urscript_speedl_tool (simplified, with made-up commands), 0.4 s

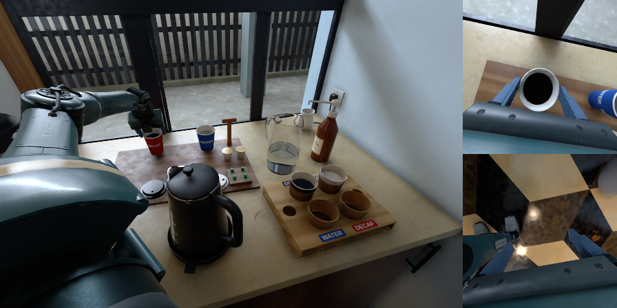R 302 933 -293, 1 100 -1, 73 -1 -68, 110. L -310 445 740, -10 86 49, 98 -1 21, 76. Base. Head 44 37. Camera 1421, 0 60 80, 100 0 0

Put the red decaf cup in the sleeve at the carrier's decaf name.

right: speedl(in_tool([0.000, 0.000, 0.000, 0.00, 0.00, 0.00]), a=5)
right: rq_move(0)
left: speedl(in_tool([-0.054, 0.116, -0.115, -0.05, -0.01, 0.09]), a=5)
left: rq_move(86)
set_base([0.000, 0.000, 0.000])
set_head([0.00, 0.00])
